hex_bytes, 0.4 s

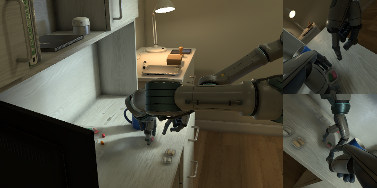R 133 611 1191, 0 100 0, -97 0 23, 0, tips 33 78 94, 29 110 115, 5 29 74, -8 26 69, -19 28 65. L 15 624 1191, 0 100 3, -25 3 -97, 54, tips 15 -13 122, 21 -82 123, 4 -82 123, -12 -83 120, -27 -83 106. Camera 1390, -1 35 94, 100 3 0

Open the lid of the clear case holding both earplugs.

815846816800800800FFF800800800800800800800800800800800800800800800800800800800800800AC48017508007FF8887FF80089D7FF8018A0802801896819
